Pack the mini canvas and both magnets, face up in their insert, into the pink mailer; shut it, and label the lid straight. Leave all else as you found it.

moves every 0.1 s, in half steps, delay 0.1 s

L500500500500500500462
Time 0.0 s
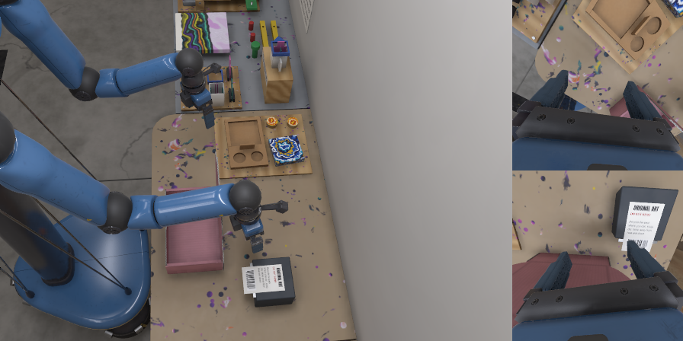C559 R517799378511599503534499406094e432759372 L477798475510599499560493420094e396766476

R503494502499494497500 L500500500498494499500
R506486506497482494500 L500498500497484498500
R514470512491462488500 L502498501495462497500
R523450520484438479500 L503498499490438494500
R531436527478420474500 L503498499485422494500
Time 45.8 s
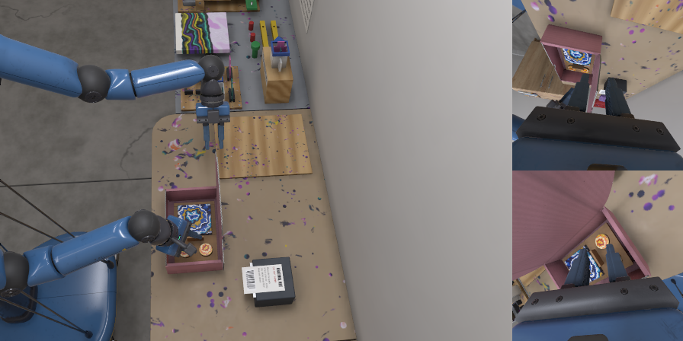C559 R481809369544587520456540420030e379769336 L489794443506581441599500511030e409741455

R539450407546558528500
R539448407545554530500
R536450412543550534500
R537458431541544542500
R540470458538534547500
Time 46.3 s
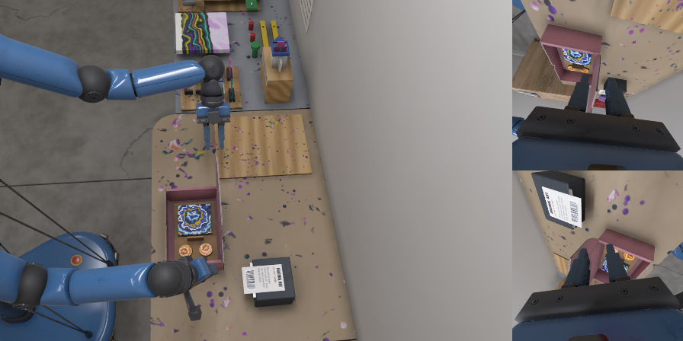C559 R492794344528587542411539478030e396763327 L489794443506581441599500511030e409741455

R536486493530520549500
R527498522524510551500
R521502532519504548500
R515502527514502536500
R508500518510502524500
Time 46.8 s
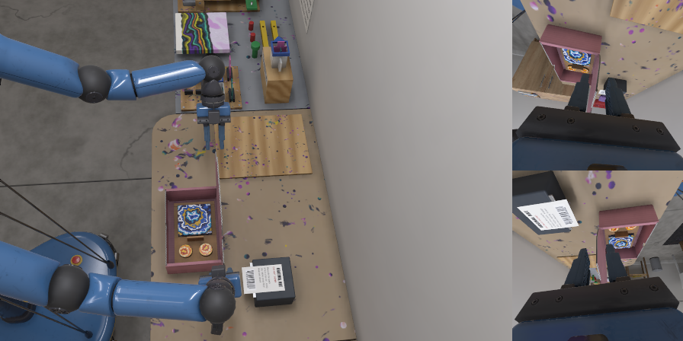C559 R499794349498582557401505490030e420746323 L490794443506581441599501511030e409741455

R501500507503500511500
R499500502
R497500501500500500500
R498500499
R500502500 L500500500
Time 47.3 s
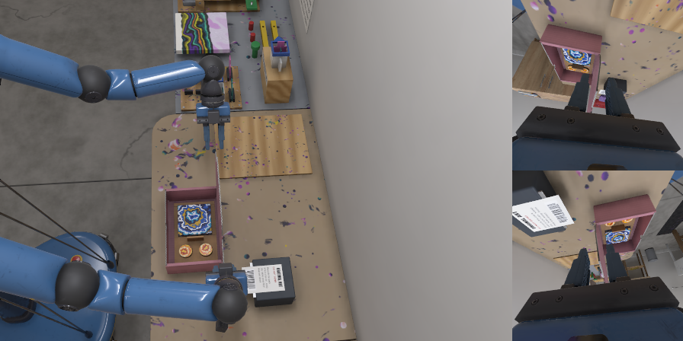C559 R499794350494581559401500490030e423743323 L489794443506581441599500511030e409741455

R500506504 L500506496
R497514510 L500512491501502498500
R495524518 L501522482
R495532525 L501530478
R495534525 L502532476
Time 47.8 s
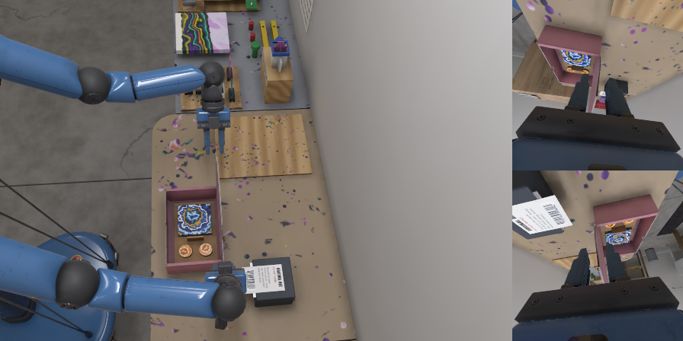C559 R498799353494581559401500490030e423743325 L490799440506581442600500510030e410742454

R497530521 L503530479
R498520515 L502520485
R500510509 L501510494
L501504498
L498500499
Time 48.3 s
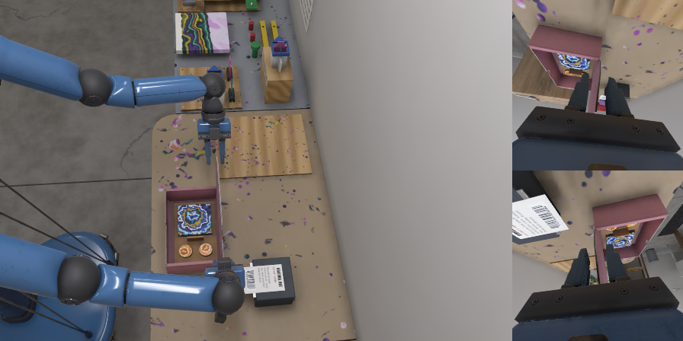C559 R498804357494581559401500490030e423743326 L490804436506581442600500510030e411741452

hold
R498500499500500500476 L498498499500500500476
L500498500
hold
R500498500
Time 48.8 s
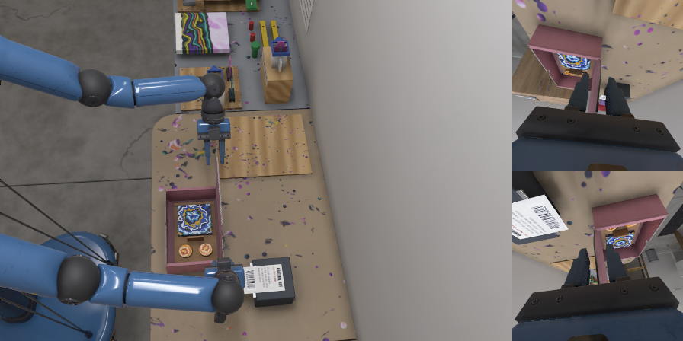C559 R498804357494581559401500490010e423743326 L490804436506581442600500510018e410741452

hold
hold
hold
R500498500500500500497
L500500500500500500497
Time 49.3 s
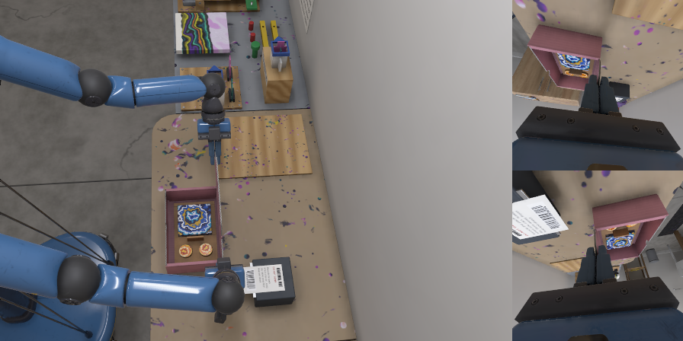C559 R498804357494581558401500490006e423743326 L490804436506581442600500510007e410741452

hold
hold
hold
hold
hold
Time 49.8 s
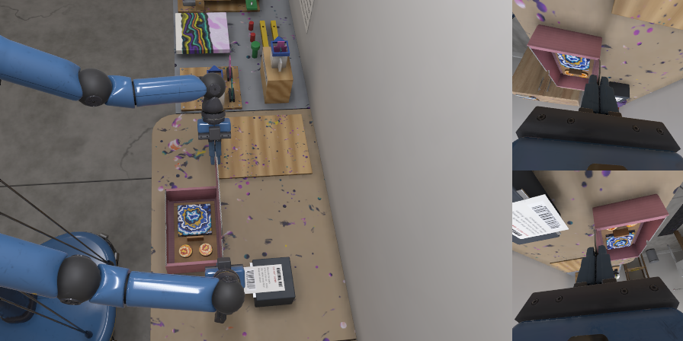C559 R498804357494581558401500490006e423743326 L490804436506581442600500510006e410741452

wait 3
R498498499
hold
hold
R496498500500506500500 L496500500500494500500
R493498501500514500500 L494500499500488500500
R490498501500524500500 L489500499500476500500
R486498501501534498500 L486500497500466500500
R482498504501540498500 L481500494500460500500
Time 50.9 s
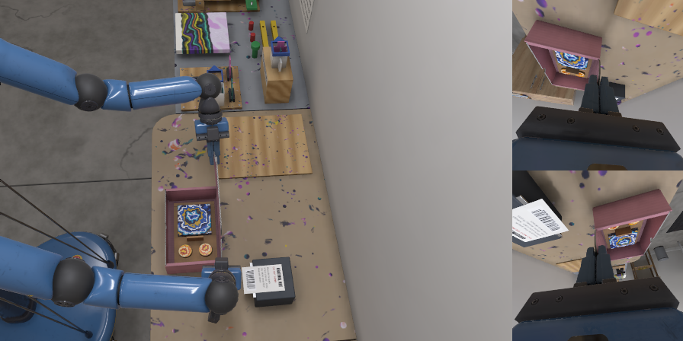C559 R497804357502581559400500504006e413752326 L489804436514581443597500523006e402750450

R482498504500544500500 L480498491500456500500
R483498506500544500500 L482498487500454500500
R483500509500544500500 L486500485500454500500
R484500512500546500500 L487500483498456499500
R486500513500546500500 L486500480498456499500
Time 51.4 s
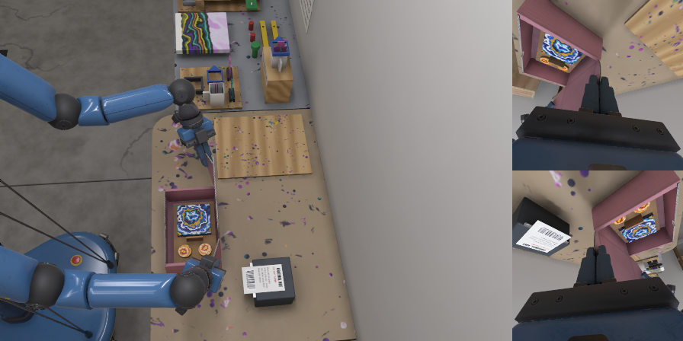C559 R492804358526581552411500545006e395764329 L484804434536581454579500562006e383763444

R485500514500544500500 L488500481500456500500
R485500514500544500500 L490500481501456498500
R487500515501544498500 L490498481501454498500
R490500517501544498500 L490498481500454500500
R490500517500544500500 L493500480498456499500
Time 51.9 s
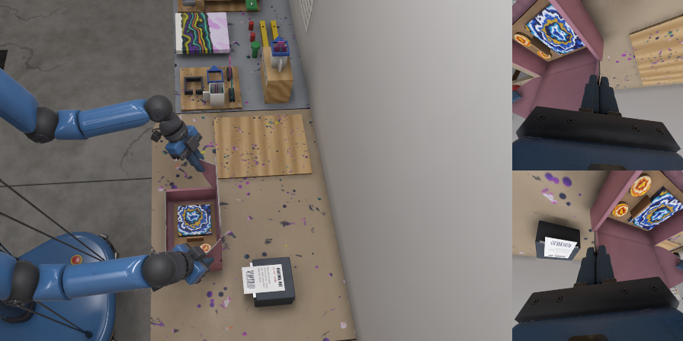C559 R488804361546581536438500579006e381769332 L481804430553581474545499589006e370768438

R490500517501544498500 L496500479499456497500
R492500518502544497500 L496500479500456496500
R492502518503544495500 L494502478499456493500
R488504516503542490500 L491506479499458490500
R485506514504538484500 L489508480500460484500
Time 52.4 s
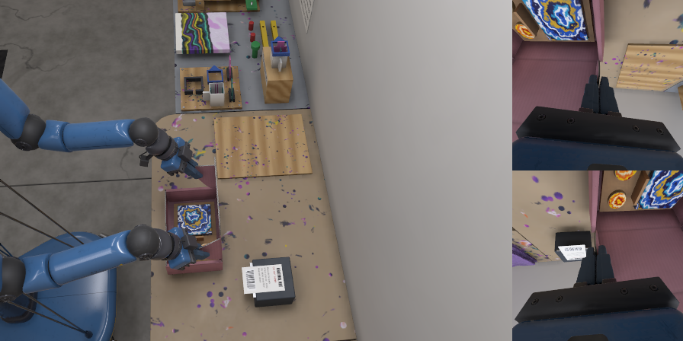C559 R485804365560579514477500597006e373770334 L479804425562578498504500600006e363770434

R481512512505532475500 L485514482500468475500
R479516509507524467500 L483520486500478468500
R477520503506512462500 L479526493501488462500
R478522499505502459500 L479530497505498459500
R481524496503496463500 L482530499507504463500
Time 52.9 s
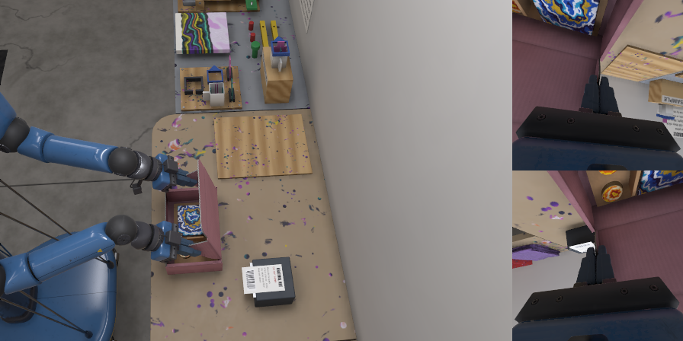C559 R479809367584554503499497600006e359772330 L473809422583553514482503598006e348772435

R484522496499492465500 L486530501507506467500
R488520498499492469500 L488528500507508472500
R491518500500494475500 L491526500507506476500
R493516501500496479500 L494522499505504480500
R494514499499498481500 L494520499505504482500
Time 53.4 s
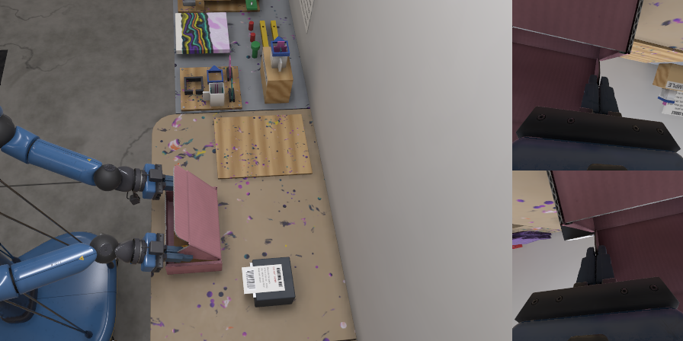C559 R476814366595531508492499600006e353772327 L470814422595530512487501599006e342772437

R494512499500498484500 L496520500503504486500
R496510500501498487500 L497516501502504488500
R497506501500498491500 L498512499502502492500
R500502500500498496500
hold
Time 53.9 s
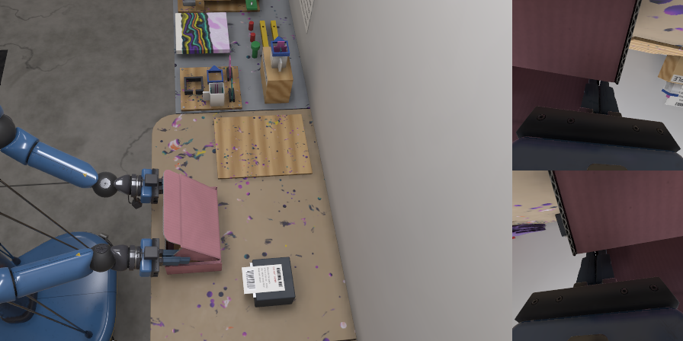C559 R475817366598518509490500600006e353772327 L469817422598517510490500600006e342772437

hold
L500504500
R500498500500500500514
hold
hold
hold
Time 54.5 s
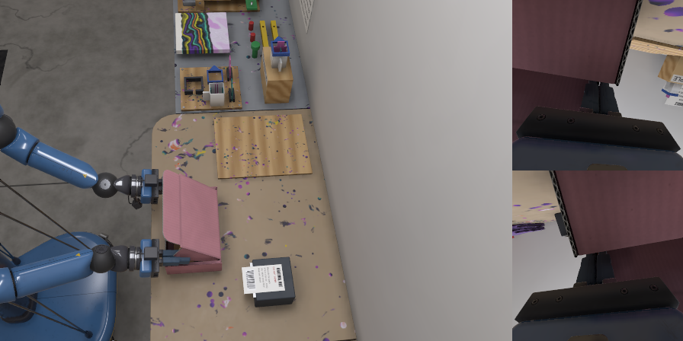C559 R475817366598518510490500600019e353772327 L469817422598518510490500600006e342772437

hold
hold
R496500500
R488498500
R476492493497502501500
R460486485496504500500
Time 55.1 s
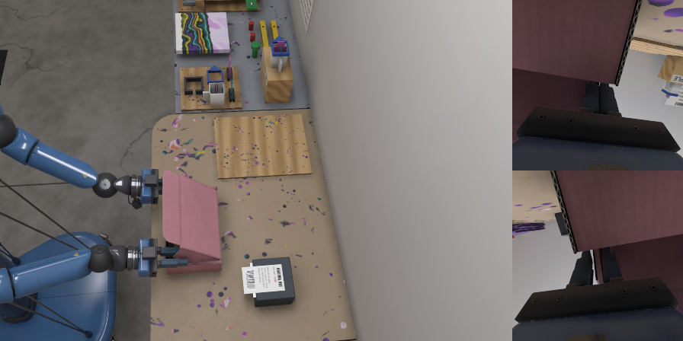C559 R472816365598518509491501600020e351772326 L469818422598518510490500600006e342772437

R461472467485512498520
R474454440471524498500
R489434427462532502500
R504418424457536508500
R514404446458532513500
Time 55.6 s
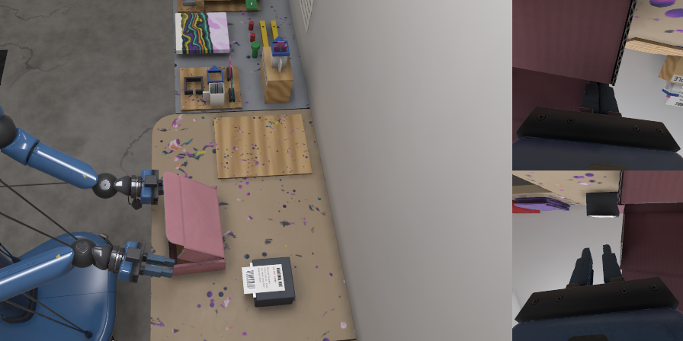C559 R466801350596519482512528595034e343771321 L469818421598518510490500600006e343772437

R519398470465524521500
R522404501469512531500
R519420536468498540500
R514438568467480550500
R509460597467462557500
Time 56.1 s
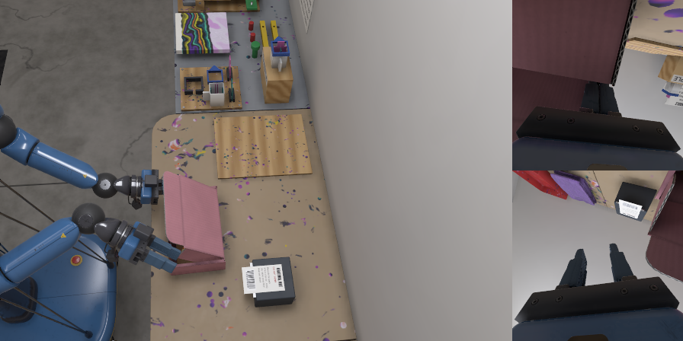C559 R471777357584546472493561579040e356772328 L469818422598518510490500600006e343772437

R505478613466448559500
R500492613467438557500
R494504604467434555500
R488516594468430553500
R484522585470430552500
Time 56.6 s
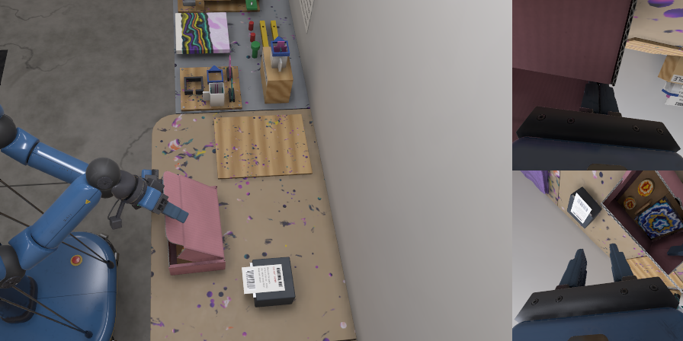C559 R470777384562578495429559538040e377769344 L469818422598518510490500600006e342772437

R485524574473432547500
R487520559478444538500
R490512538488462525500
R493506521495478513500
R498502508497492505500
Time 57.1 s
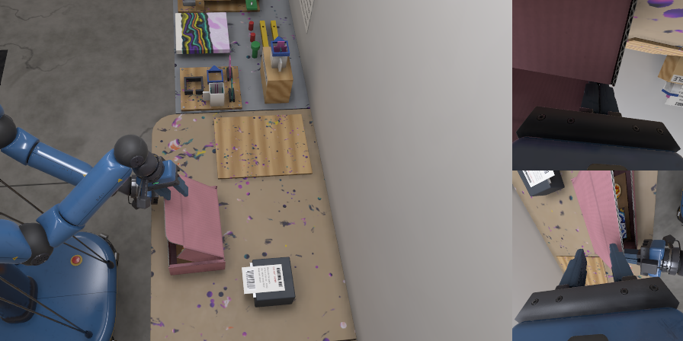C559 R467781398536593504407536492040e389763353 L469818422598518510490500600006e342772437

hold
hold
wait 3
R501502498
R503502499
hold
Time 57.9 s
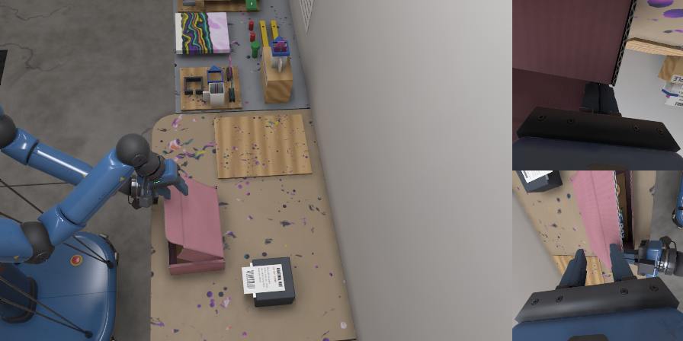C559 R467782398535594503407535491040e389763353 L469818422598518510490500600006e342772437

hold
hold
R496506500500498500500
R491514500
R488526498501496498500
R486540497501494498500
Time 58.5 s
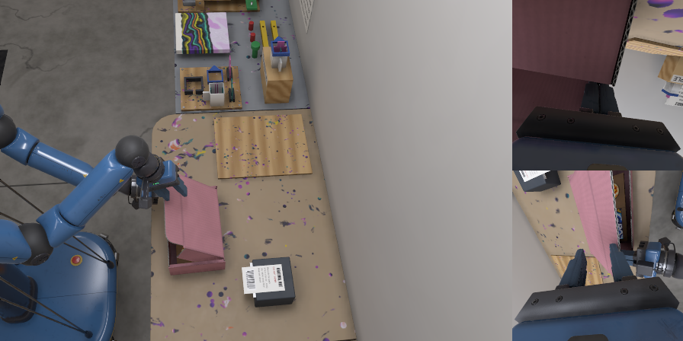C559 R465785398536593504407536489040e387764352 L469818422598518510490500600006e342772437

R489550499
R496558500500498500500
R509556500501498503500
R518548501499500506500
R524536502499500511500
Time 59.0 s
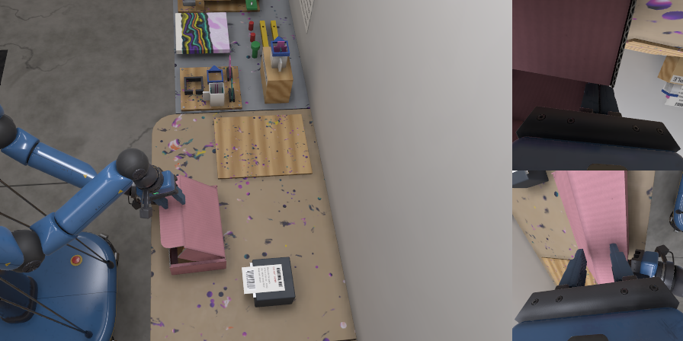C559 R465797398532594505406533487041e384765350 L469818422598518510490500599006e343772436

R528530504499500513500
R528526504499500511500
R524524502498500508493
R520520502500500500500
R516516500500502491487
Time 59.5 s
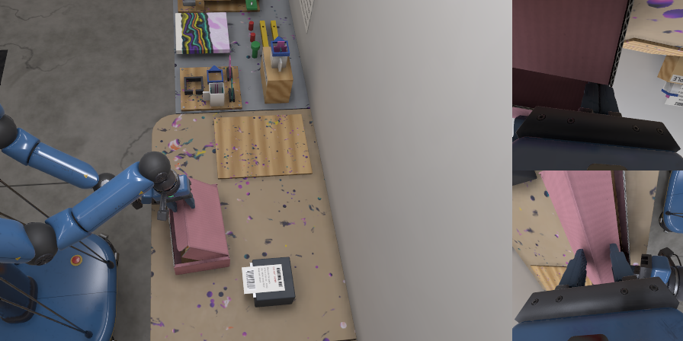C559 R471803399524597504404524486039e392762353 L469818422598518510490500599006e343772436

R512510500502502485500
R505512498503500483490
R505510498504500481500
R504510498503502483500
R505510498502502485500
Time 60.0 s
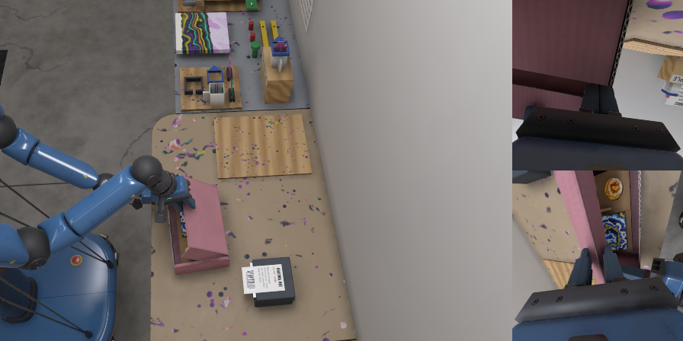C559 R473803399541591506410541487023e386765350 L469818422598518510490500599006e343772436

R507510499502502485500
R507508499501500489500
R505506498500500496500
R504506498501502498500
hold
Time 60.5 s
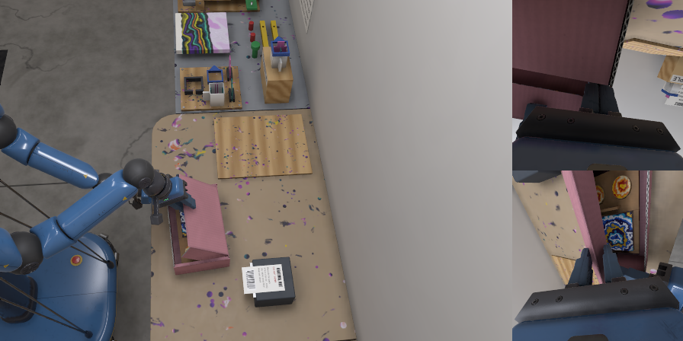C559 R473804399547588507413548488022e382766348 L469818422598518510490500599006e343772436

hold
hold
hold
R500500500500500500500 L500500500500500500500
hold
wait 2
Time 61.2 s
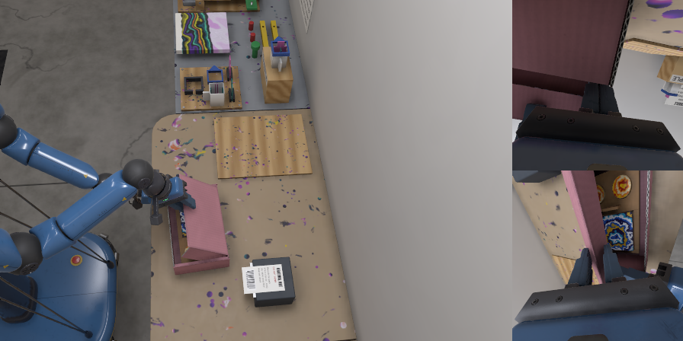C559 R473804399547588507413548488023e382766348 L469818422598518511489500599006e343772436

hold
L500500500500500500512
hold
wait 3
L494498499
L483496497
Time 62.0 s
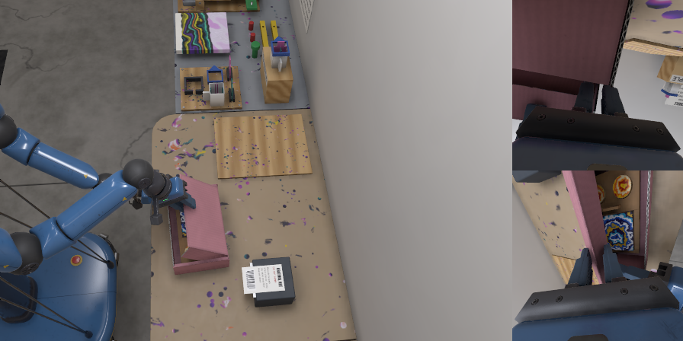C559 R473803399547588507413548488023e382766348 L469818422598518511489500599018e342772437

L464492495
L443488495500500500540
L434480506499494502540
R500502500501500498500 L434470523497486505540
R497508498501500494500 L445462549493476512540
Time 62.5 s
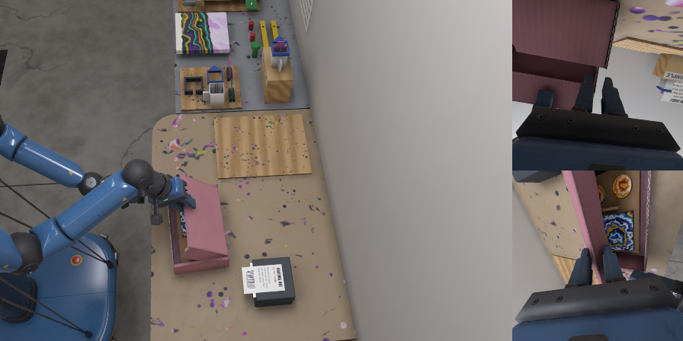C559 R473803399548588508413548488023e382766348 L454813424597521515484500599038e328771442

R492514498502500488500 L458458578489466519540
R488520498504500481500 L470462593482462527540
R486524497504498477500 L481468599478464531529
R486526497505498475496 L487472601474470534500
R486528497505498475490 L488474599468476532500
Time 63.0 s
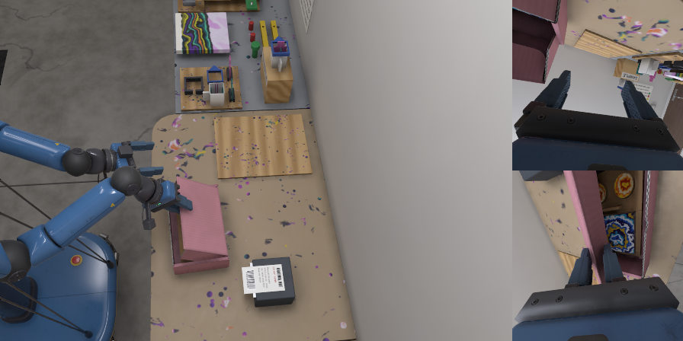C559 R470808399563577511424564488023e372770342 L445804449579549537454508588094e321769440

R486530497506498473509 L491474594466484527500
R488532498504498472500 L492472587466494520500
R489532499503498474500 L495476570473500512500
R489528499506498478500 L498482545483502506500
R494516499502498488500
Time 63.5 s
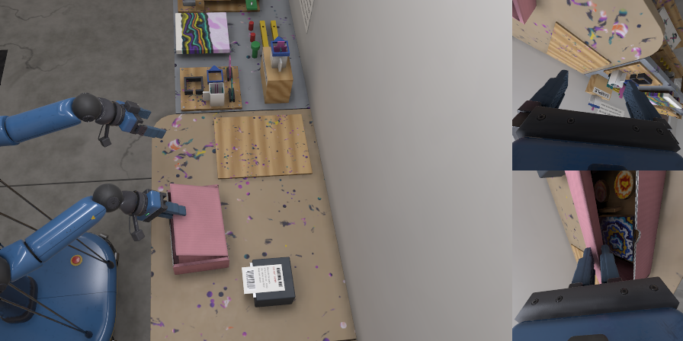C559 R467815398579560514441580490021e362772335 L443797468567570525446522581094e329771432

hold
hold
R498506499501500494500 L499498502500500500500
R496510500501498489500 L498498503497502501500
R496510500501498494500 L498498503
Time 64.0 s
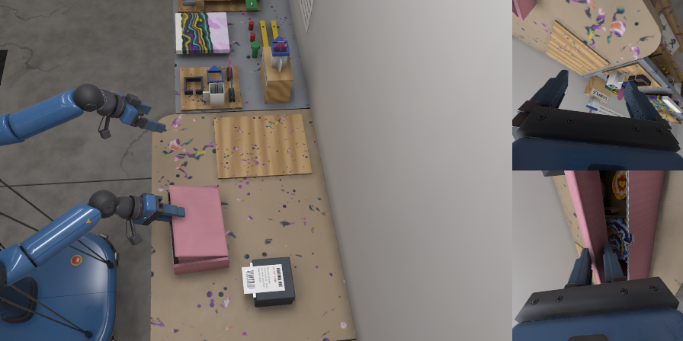C559 R467817398582554515446584490024e361772334 L443797470567571524447523581094e330771431

hold
hold
hold
R497502501498502508500
R498502499496504516500
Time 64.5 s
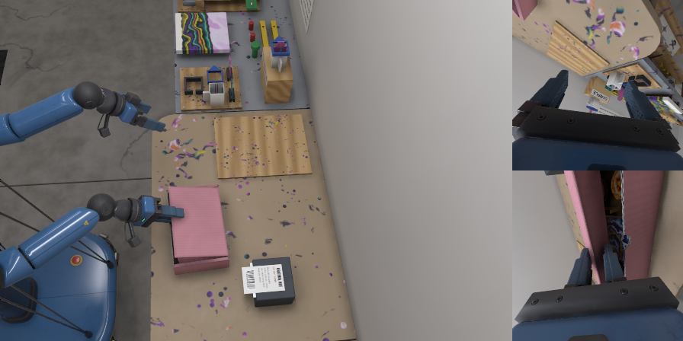C559 R466818398582555515446584490024e361772334 L443797470567571523447524581094e330771431

R500500500496502523500
R500500500495500529505
R498502499494500531500
R495504497494500531513
R494502499494500531500
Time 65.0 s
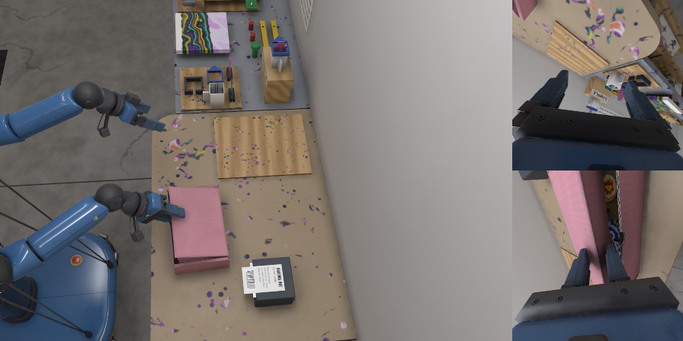C559 R465818398565575512426566487038e367771338 L443797470567571523447524581094e330771431

R492502498494500531507
R489502499494500531500
R491500500496500528507
R489502499496500523500
R490504497496500519507
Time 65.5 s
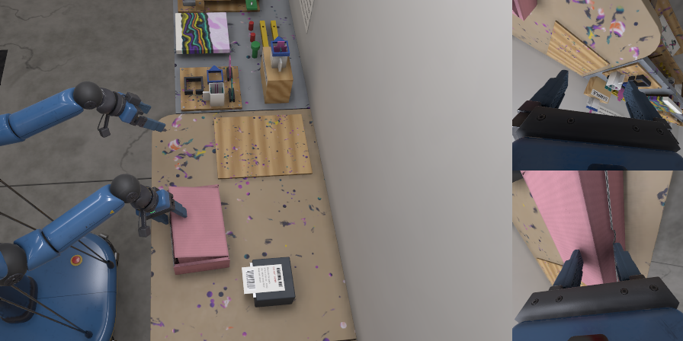C559 R462818397543590508411544485053e374769343 L443797470567571523447524581094e330771431

R490508497498500512500
R490510497499500506500
R492516498
R494518499
R494520499
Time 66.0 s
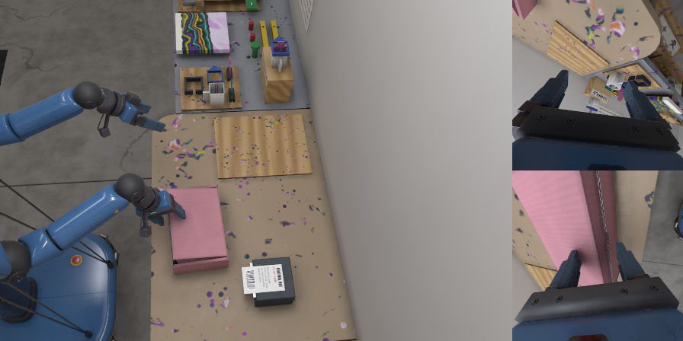C559 R460821397537592507409538484060e375769344 L443797470567571523447524581094e330771431

R497522498
R498522499
R498518499
R500516500
R500514500
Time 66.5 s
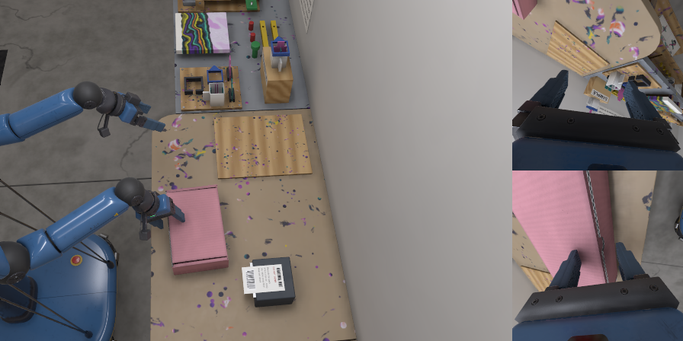C559 R460826397538592507409538484060e375769343 L443797470567571523447524581094e330771431

R500510500
hold
hold
R497492498
R492480498499502497500
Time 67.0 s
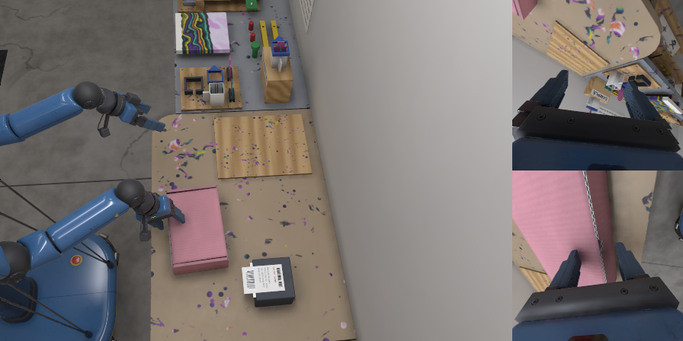C559 R459826397538592507409538484060e374769343 L443797470567571523447524581094e330771431

R491458495500502491500
R496442486503502486468
R525444473504502477500
R557454456504502468500
R579468441506504462500
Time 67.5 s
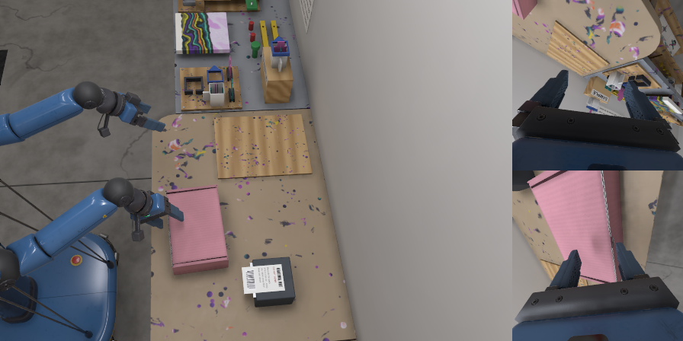C559 R466813389557582509419557487040e369771338 L443797470567571523447524581094e330771431

R590480431506504462500
R588492421505502466500
R582498413503502470500
R575502409504504472500
R572504410503504474500
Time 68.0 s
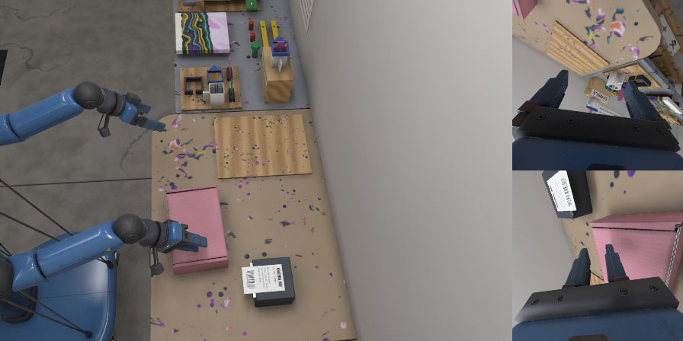C559 R489812366578562510439579492028e368771333 L443797470567571523447524581094e330771431

R572508414502502476500
R569512427503502479500
R563518450503502486500
R551524476501502494500 L502500501
R533518491
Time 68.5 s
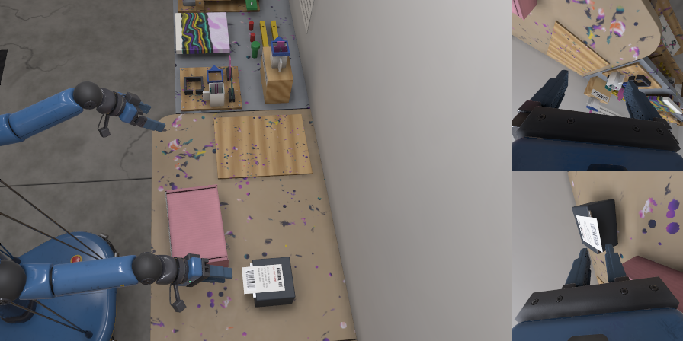C559 R505816352586551510450586495028e377770333 L443797470567571523447524581094e330771431

R517510498
R506504501501500498500
R502502501
hold
hold
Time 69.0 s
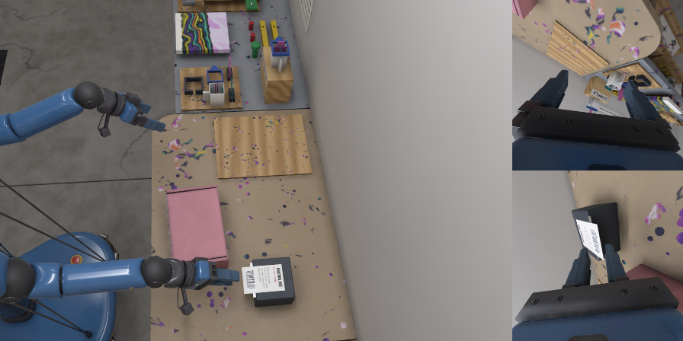C559 R507817352586550510451587495028e380769333 L443797470567571523447524581094e330771431

R504504500
R512508502
R523512504497500501500
R532516504
R532518504
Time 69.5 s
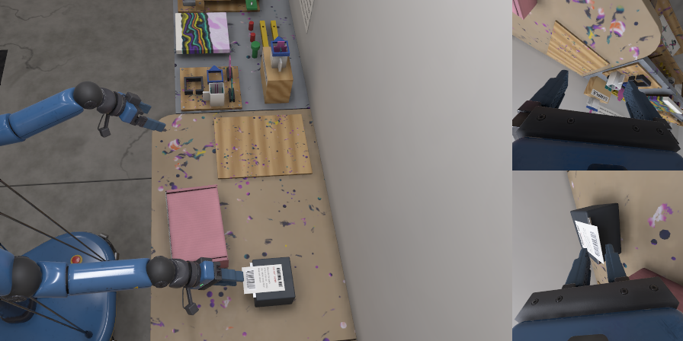C559 R512820352586550509450587494028e386767334 L443797470567571523447524581094e330771431

R528516504
R520512502
R511506501500500500486
R504496500
R500490500500500500472
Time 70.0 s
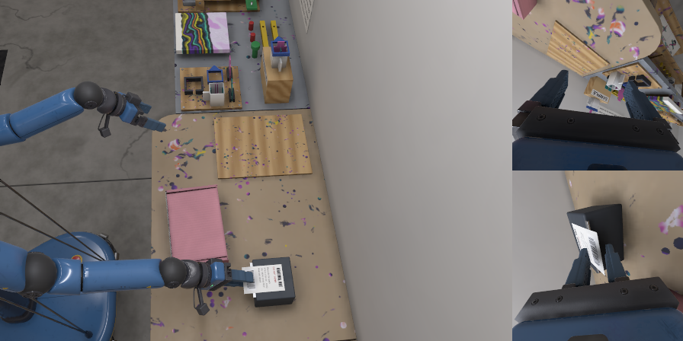C559 R517823353586550509450587494024e393764335 L443797470567571523447524581094e330771431

R500488500
R503488499
R500500500
R500500500
hold
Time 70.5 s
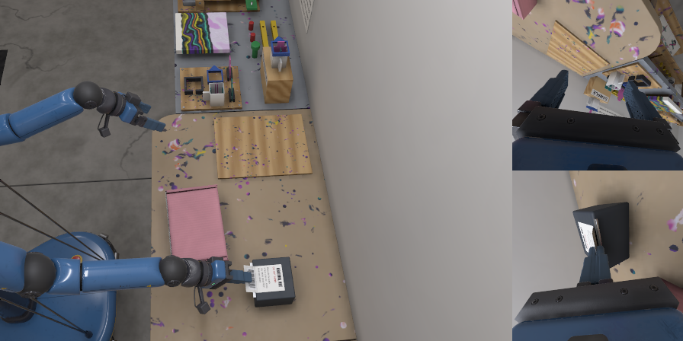C559 R517820353586550509450587494000e392765335 L443797470567571523447524581094e330771431

hold
R500496500
R500490500
R502480501
R503470499
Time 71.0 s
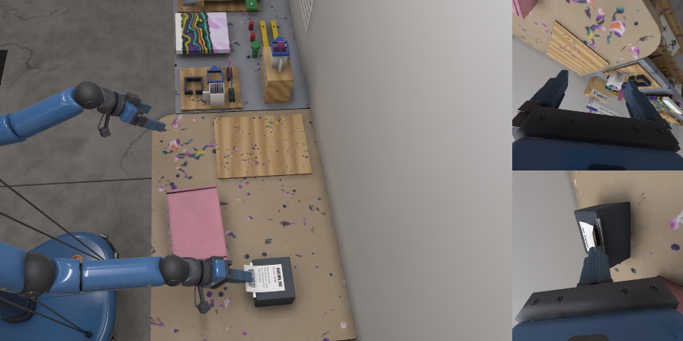C559 R518817353586550509450586494000e391765335 L443797470567571523447524581094e330771431

R504458500
R504448500
R502444501
R495444504
R474452513
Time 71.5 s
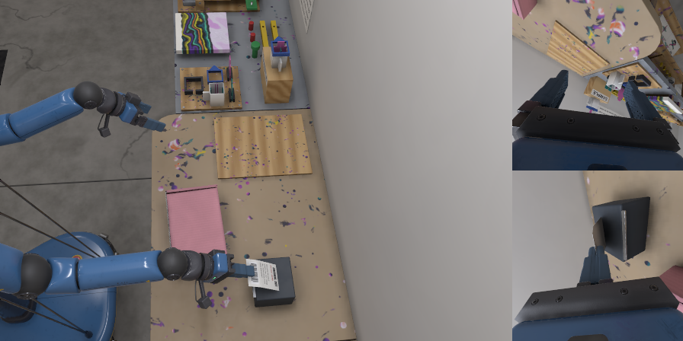C559 R518804353586550509450587494000e389766335 L443797470567571523447524581094e330771431

R451462525
R433478545500498500500
R422490564500496500500
R421498575500496500500
R423502578500496500500
